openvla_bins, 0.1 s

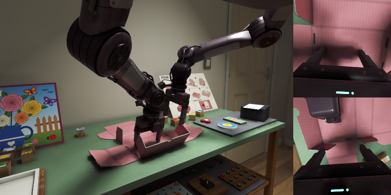R 119 89 775, -13 97 22, -53 -25 81, 100. L 4 186 719, -11 92 39, 84 -12 52, 96. Base. Camera 323, -3 -98 -17

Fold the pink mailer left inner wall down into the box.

125 130 134 128 128 128 231 128 128 128 128 128 128 223 128 128 128
